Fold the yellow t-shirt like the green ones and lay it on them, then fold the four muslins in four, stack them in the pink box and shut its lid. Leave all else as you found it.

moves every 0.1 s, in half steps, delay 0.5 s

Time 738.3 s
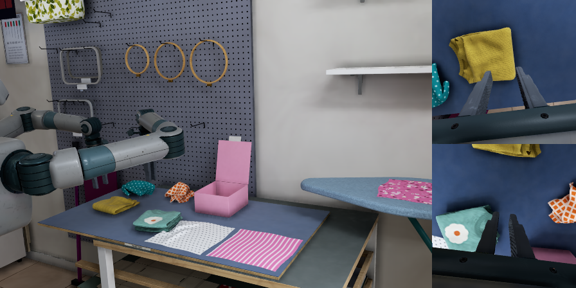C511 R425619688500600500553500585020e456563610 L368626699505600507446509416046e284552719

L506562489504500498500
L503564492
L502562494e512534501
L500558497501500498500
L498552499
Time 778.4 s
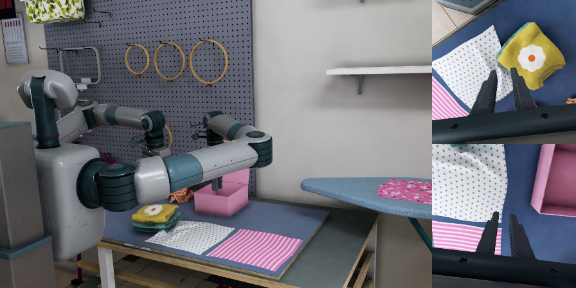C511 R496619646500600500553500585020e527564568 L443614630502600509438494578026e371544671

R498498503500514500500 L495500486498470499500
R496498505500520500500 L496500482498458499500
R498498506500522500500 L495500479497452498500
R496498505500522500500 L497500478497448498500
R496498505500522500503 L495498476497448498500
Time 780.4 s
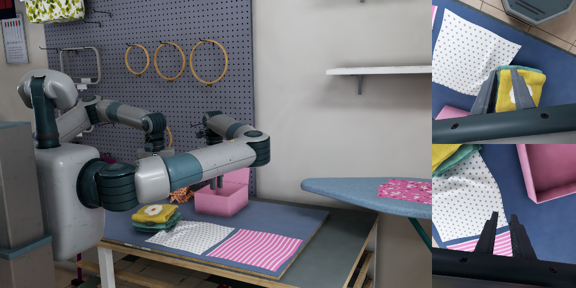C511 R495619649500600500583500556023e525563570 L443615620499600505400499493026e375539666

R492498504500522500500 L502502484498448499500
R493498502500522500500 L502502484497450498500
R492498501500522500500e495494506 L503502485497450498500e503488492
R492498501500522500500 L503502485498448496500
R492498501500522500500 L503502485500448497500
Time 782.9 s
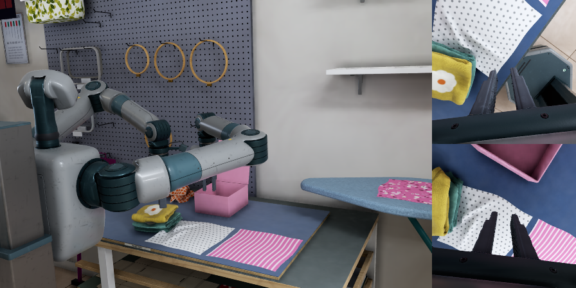C511 R488621649500600500599500483026e524563573 L448620606500600501525501403026e384524654

R483506490500524500500e500498500 L507508490500448500500e514486478
R482506491500524500500 L508508489501448498500
R482504491500522500500 L509508492501448498500
R482504491500522500500 L509508492501450498500
L505506494500464500500
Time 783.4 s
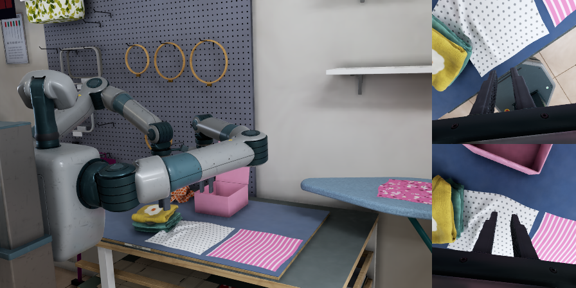C511 R485622648500600500595500468026e524563573 L450622604499600500557501418026e387521650

L502502497498478499500
hold
R497498498 L498498499
hold
hold
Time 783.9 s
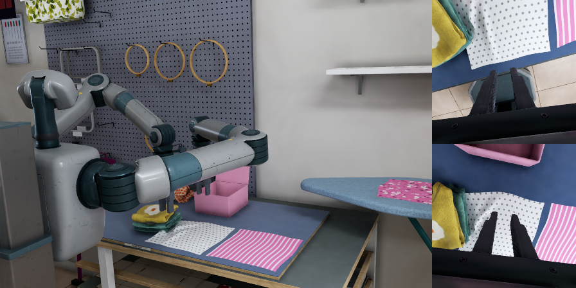C511 R482624646500600500589500454026e524563573 L452624602499600500582501442026e389518645

hold
hold
B500498500
B500491500
B500480500
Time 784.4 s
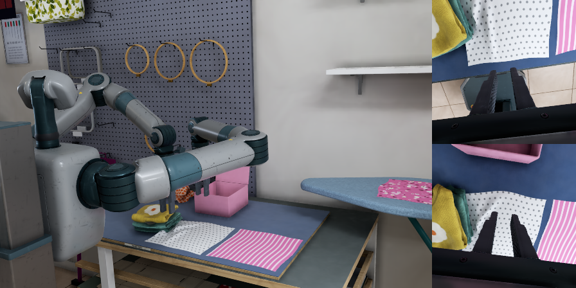C511 R482624646500600500587500451026e524563573 L452624602500600500587500450026e390518644

B500469500
B500459500
B500450499
B500443499
B500438500
B500434500
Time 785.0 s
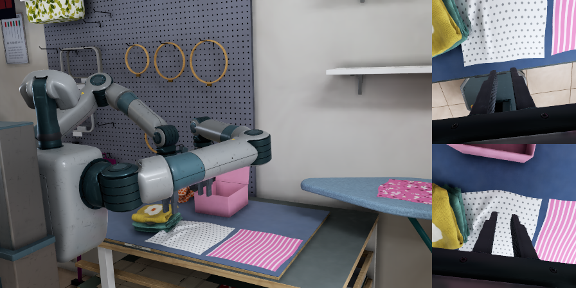C511 R485624643500600499587500451026e527563571 L456624600500600499587500450026e393518642

B500432500
B500431500
B500432500
B500435499
B500439499
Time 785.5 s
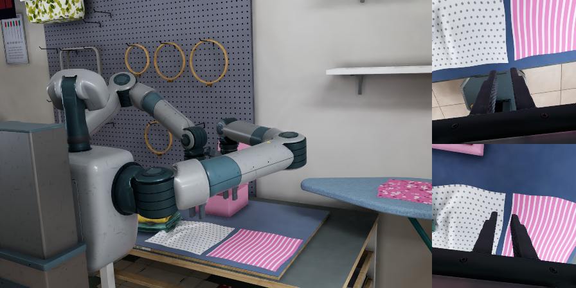C511 R511624629500600500587500450026e551563557 L482624585500600500587500450026e417518629

B500445500
B500453500
B500462500
B500472500
B500482500
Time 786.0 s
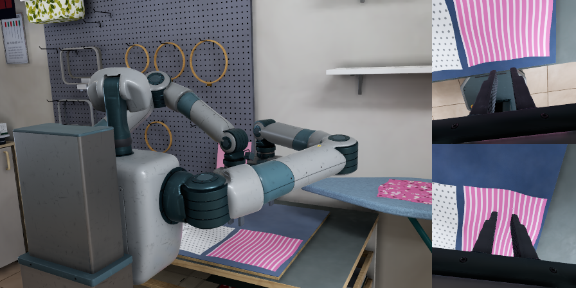C511 R543624610499600500587500450026e582563539 L513624567499600500587500450026e448518611

hold
hold
hold
hold
hold
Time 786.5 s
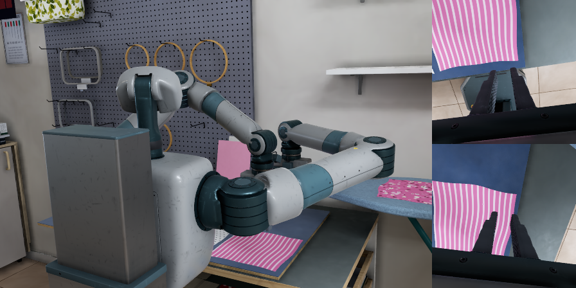C511 R561624600499600500587501450026e602563528 L532624556499600500587500450026e468517599

hold
hold
hold
R502510501 L502510497
R507522500 L509522494
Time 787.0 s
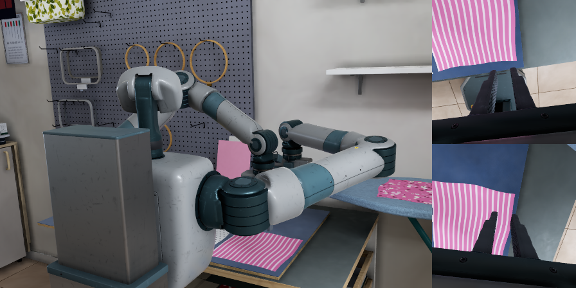C511 R561624600500600500587500450026e603563527 L532624556500600500587500450026e469518599

R514536501502502501500 L515536493502500501500
R516546502 L520544493
R518554503 L520552493502502501500
R516558502502500501500 L519558491502502501500
R515562503502500501500 L515564493502502501500
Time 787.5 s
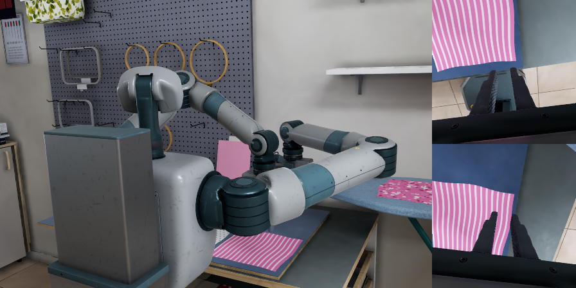C511 R562625600500600500587500450026e604563527 L532625556500600500587500450026e470518598

R510566503503502502500 L514566495502502501500e539542487
R509566502 L509566494
R504566501 L505566496502502501500
R503562500e501532498 L502562497e528556506
R500558500 L500558500e520562517
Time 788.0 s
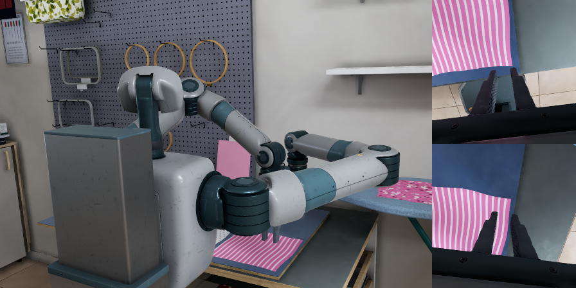C511 R565634600499600500586501450026e605569525 L536634555498600500586502450026e476524597

R498552499 L498552499e516562519
R497544500 L498546499
R497530498 L498530499
hold
hold
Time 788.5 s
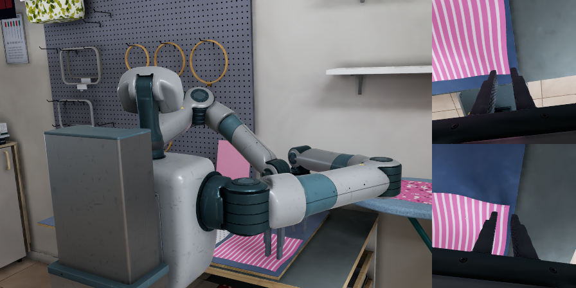C511 R567647601497600502586503449026e606576524 L538647554497600501586503449026e483531595

hold
R497498500
hold
hold
hold
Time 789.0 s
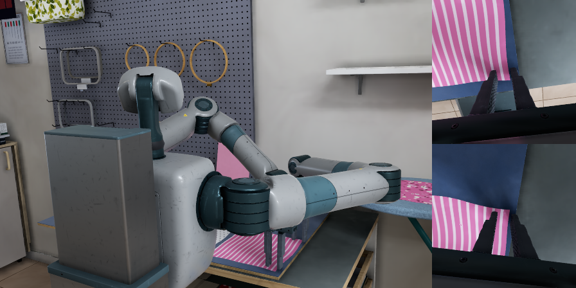C511 R567655601498600502586503449026e606580524 L538654554497600502586503449026e485539597

hold
R497496500
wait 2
R498498499 L497500500
R498502499 L497502500
R498504499 L497504500
R498506499 L498504499
R497506500 L498504499
R497504500 L498504499
R497504500 L498504499
R498504499 L498504499
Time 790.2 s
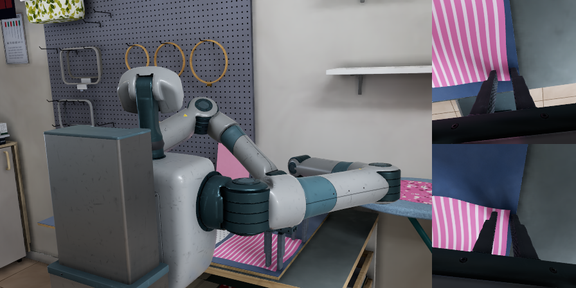C511 R567655601498600502586503449026e606580524 L538655554497600502586503448026e485540597

R498506499 L498504499
R498504499
hold
hold
hold
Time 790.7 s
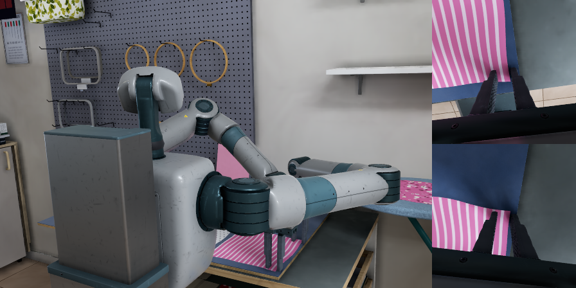C511 R567656601498600502586503449026e606581524 L538656554497600502586503448026e486541597

hold
R497502500500500500496 L496504499500500500495
R496502499 L494502501
R494502501500500500495 L493502502500500500491
R494502501 L493502502
R493502502500500500494 L493502502500500500494
R492502501 L490502503
R489502504500500500493 L489502504500498500493
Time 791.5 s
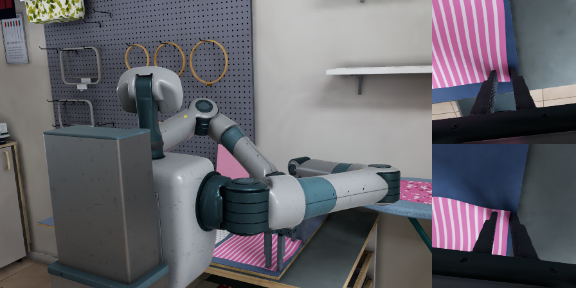C511 R567656601497600502586503449022e606581524 L538656554497600502586503448026e486541597

R486502505500500500493 L485502507500498500493
R485504507 L485502507500500500495
hold
hold
R494502501500500500490
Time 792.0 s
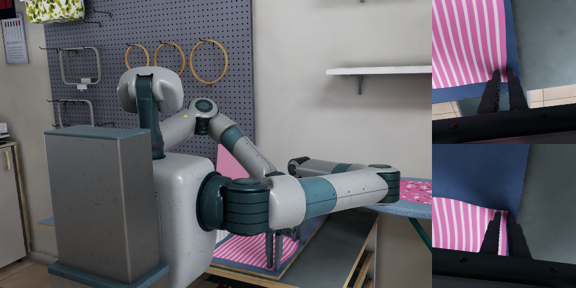C511 R566656601497600502586503449014e605581524 L538656554497600502586503448013e485540598

hold
hold
hold
hold
hold
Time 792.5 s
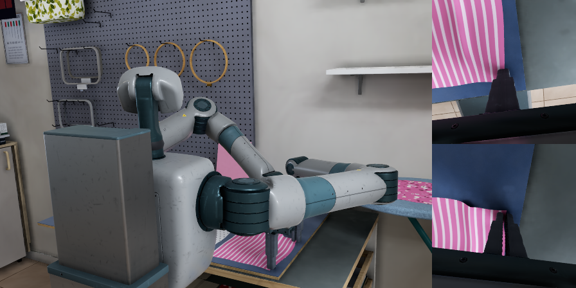C511 R565656602497600502586503449006e605582526 L536656555498600502586503448000e484540599

R498502499 L498502499
R504500495 L504502495
R509500492 L508502493
R514500488 L514502491
R517500487 L517500487
R519500487 L518500486
R516502489 L514500488
hold
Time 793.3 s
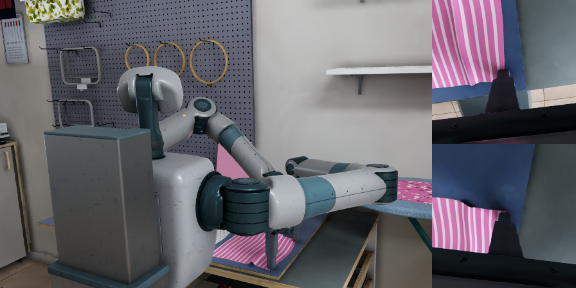C511 R565656602497600502586503449000e605582526 L536656555497600502586503448000e484540599

hold
L501500498
hold
hold
R500488497498500499510 L500488500498500499510
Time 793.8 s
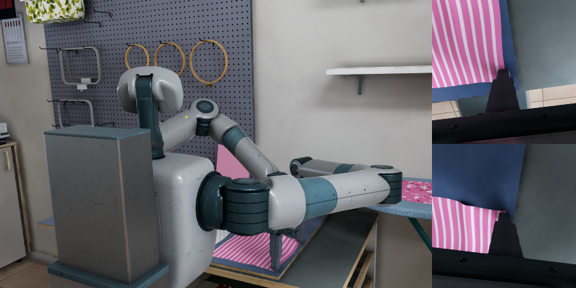C511 R568656600497600502586504449000e606582523 L540656553497600502586504449000e487541597

R500474497497500498513 L500474500500500497513
R498460499496500495500 L499460502498500496500
R494450501496502495506 L496452502498498496506
R490456503 L492456504498498496500
R487464508498500496505 L488466506498500496505
R477474515 L477474515
R464478526498500499506 L463480523498500499506e467480525
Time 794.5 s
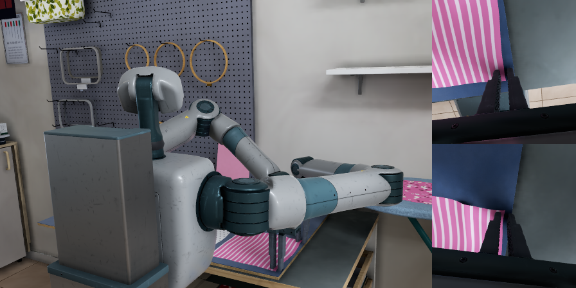C511 R569655600497600501586503449013e607581522 L540655553497600501586503449013e487541597

R450482535 L449482532
R439484542500500500506 L439484539500500500506
R432488545 L431488543
R432490545501500498504e458492561 L430490545500500500504
R435492541 L433494540
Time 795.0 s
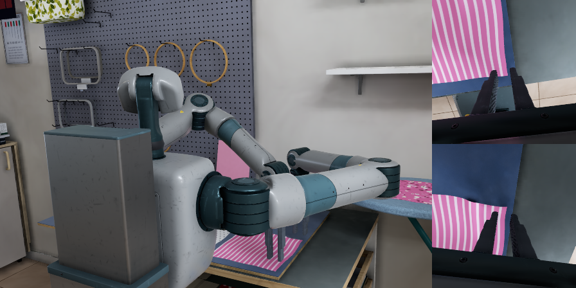C511 R567648601500600500586500449024e605577525 L539648554500600500586500449024e482536599

R440496538 L438496537e450490535
R446504532 L447504531e460492528
R454512526 L453512527
R460520520 L459520522
R467520518 L467520518
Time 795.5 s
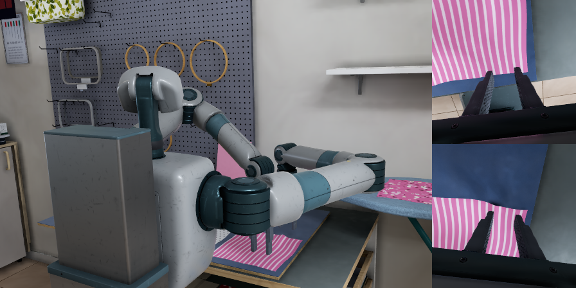C511 R556645608500600499586500449040e598576535 L528645561500600500586500449040e472531606

R478514513 L477514511
L486508505
hold
hold
hold
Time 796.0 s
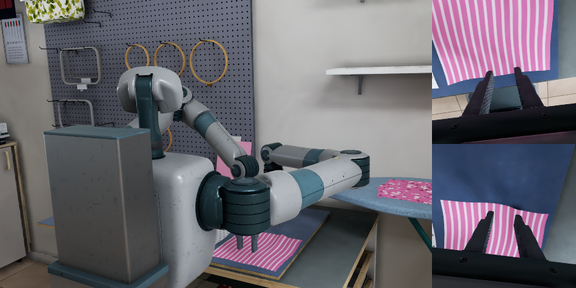C511 R546646615501600499586499449040e592576543 L518646567500600500586500449040e464530611

hold
hold
L500498500
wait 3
R498510499 L497512500
R498522499 L497524500
R498534499 L494536501
R498536499 L496538499
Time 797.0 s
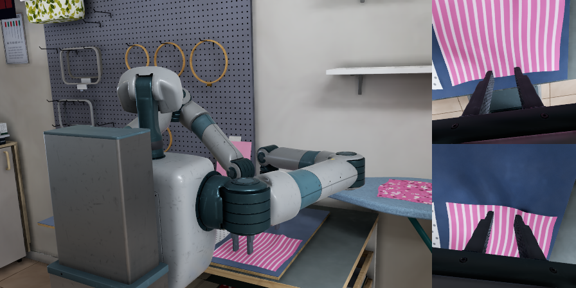C511 R544648616500600500586499448040e590577546 L516648569500600500586500449040e463531613

R498528499 L496528499
hold
R498504499502500501500
R497500498
hold
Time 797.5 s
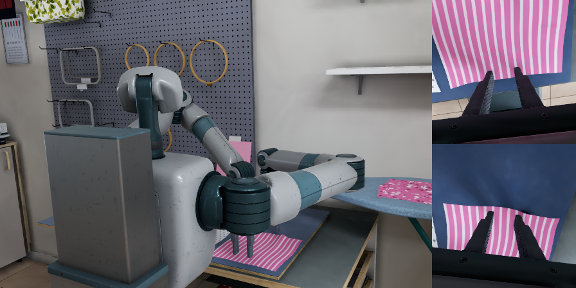C511 R544652616500600500586500448040e590579546 L515652569500600500586500449040e463533613

hold
hold
hold
R498500499 L498500499
R498502499 L498502499
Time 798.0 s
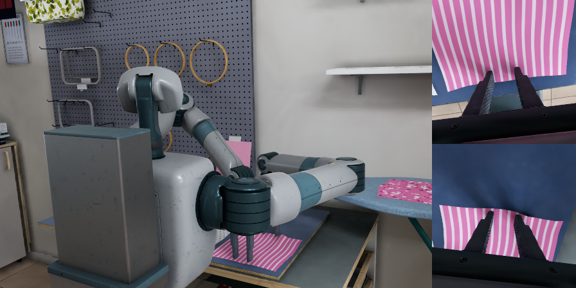C511 R544655616500600500586500449040e590581545 L515655569500600500586500449040e465535613

R498504499 L498504499
R498506499 L498506499
R498506499 L498506499
R498508499 L498506499
R498506499 L498506499
R498508499
R498506499
hold
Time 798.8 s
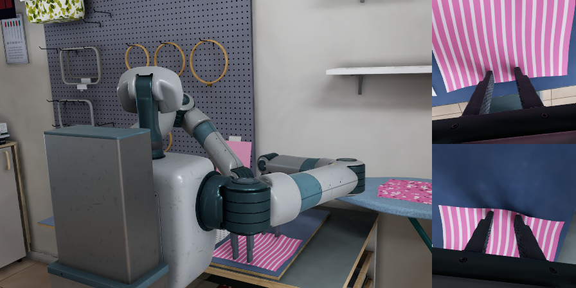C511 R544656616500600500586500449040e590581545 L515656569500600500586500449040e465535614

hold
hold
R498504499499500502494 L498504499500500500494
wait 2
L497502500
R498504499500500500495 L497502500500500500495
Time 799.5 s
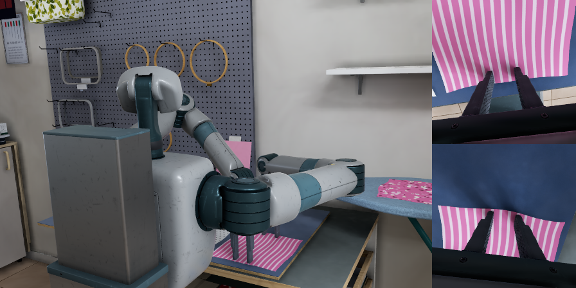C511 R544656616500600500586500449040e590582545 L515656569500600500586500449040e465536614

hold
hold
hold
R498504499500500500494 L498504499500500500495
hold
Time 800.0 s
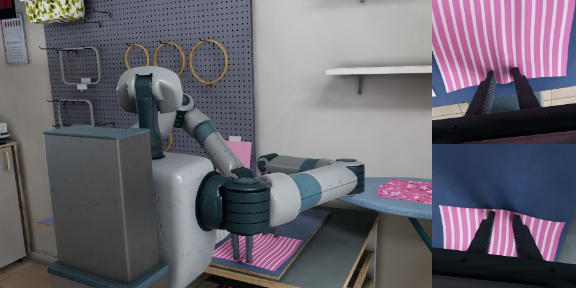C511 R544656616500600500586500449030e590582545 L515656569500600500586500449030e465536614

hold
hold
R498504499500500500495 L498502499500500500494
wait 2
L497504500
R498504499500500500495 L497504500500500500495
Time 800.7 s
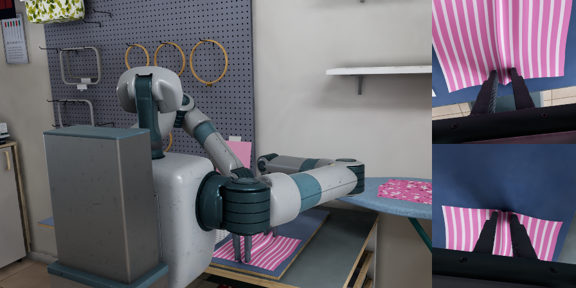C511 R544656616500600500586500449024e590582545 L515656569500600500586500449025e465536614

hold
hold
L497502500
R498504499500500500495 L497502500500500500495
hold
R498504499500500500497 L498504499
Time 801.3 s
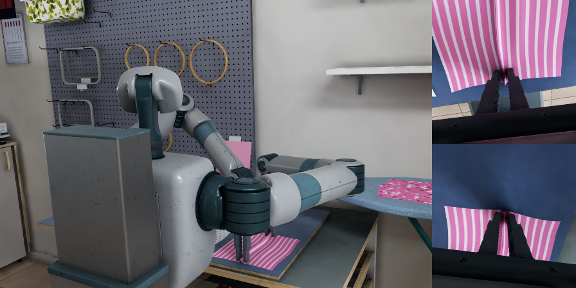C511 R544656616500600500586500449015e590582545 L515656569500600500586500449015e465536614

hold
R500504500500500500495 L498504499500500500495
L498504499500500500495
hold
L497502500
hold
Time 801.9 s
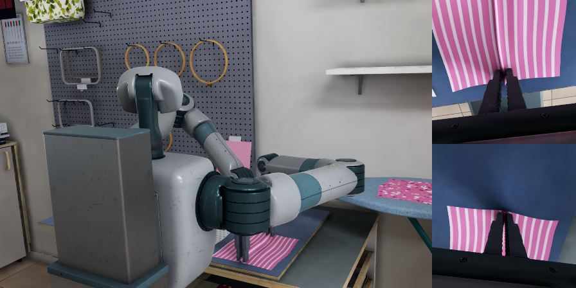C511 R544656616500600500586500449006e590582545 L515656569500600500586500449010e465536614

L498504499
hold
hold
hold
hold
L497502500
hold
hold
L498504499
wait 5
L498502499
hold
hold
L497504500
hold
hold
hold
hold
L498502499
R501506498
L498504499
R501504498
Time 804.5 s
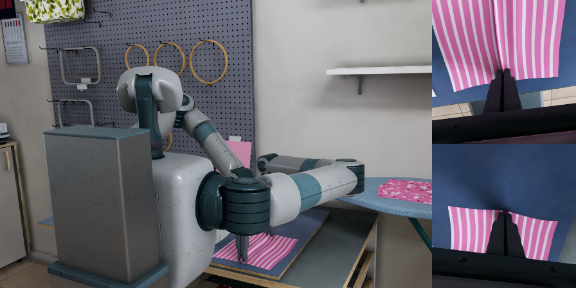C511 R544656616500600500586500449002e590582545 L515656569500600500586500449002e465536614

hold
hold
hold
hold
L497502500
hold
hold
L498504499
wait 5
R500506500 L498502499
hold
R501504498
L497504500
hold
hold
hold
hold
L498502499
hold
hold
hold
R501502498 L498500499
R500492500e498492503 L498490499e502494501
R500478500e498478503 L498476499e502478501
R498458499e498460503 L498456499e499460502
R497438498500500500500e498448503 L498438499e496448502
R497432498e498442503 L498434499e495444504
R498434499e498444503 L497436500e498444503
R498436499e498442503 L497438500e498444503
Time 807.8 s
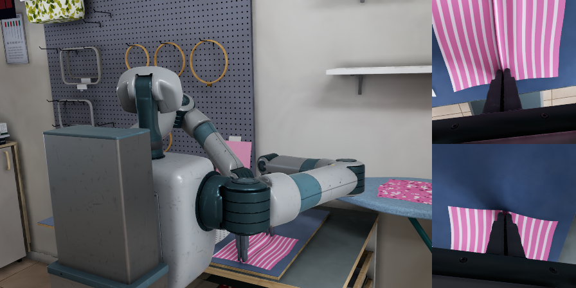C511 R544656616500600500586500449002e590582545 L515656569500600500586500449002e465536614

R498442499e498446503 L498442499e500446503
R498440499e498444503 L498440499e500446503
R498438499e498442503 L498438499e500444503
R498436499e498440503 L498436499e500442503
R498434499e498438503 L498434499e499442502
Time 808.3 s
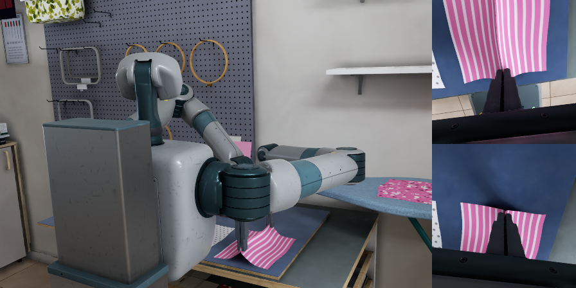C511 R544646616500600500586500449002e590572545 L515645569500600500586500449002e465526614

R498438499e498444503 L498440499e499446502
R498444499e498448503 L498446499e500452503
R498450499e498452503 L498450499e502454504
R498458499e496454502 L498458499e505458504
R498470499 L498470499
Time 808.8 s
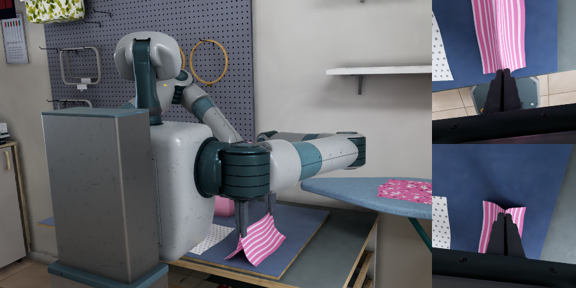C511 R544634616500600500586500449002e590560545 L515634569500600500586500449002e465514614

hold
hold
hold
hold
hold
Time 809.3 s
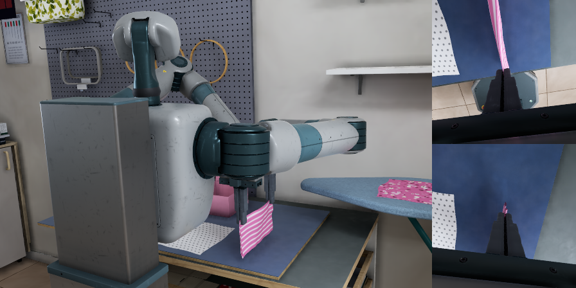C511 R544624616500600500586500449002e590550545 L515623569500600500586500449002e465504614

hold
hold
hold
hold
R500498497 L498498496
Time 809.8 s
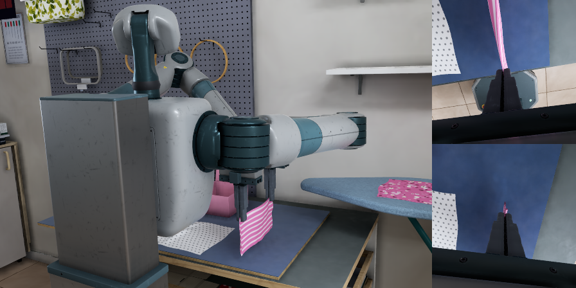C511 R544622616500600500586500449002e590547545 L515622570500600500586500449002e465502614

R505498486 L505498486
R513498475 L513498475
R520498463 L520498463
R524498458 L524498458
R525498456 L526498455
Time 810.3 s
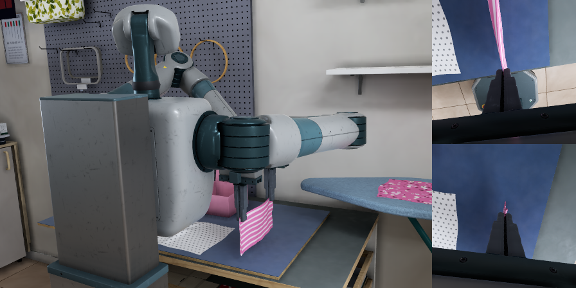C511 R544622616500600500586500449002e590547545 L515622569500600500586500449002e465502614

R523498455 L524498453
R520498455 L522500454
R520498455 L520500455
R518500459 L519500457
R515500459 L515500459
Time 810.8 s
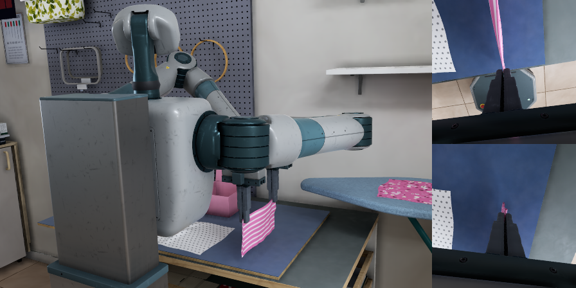C511 R547622612500600500586500449002e593547541 L518622565500600500586500449002e469502611

R513500462 L513502462
R509500467 L509502467
R507502470498500499500 L507504470e523504479
R505502476 L505504476
R501504481 L501504481
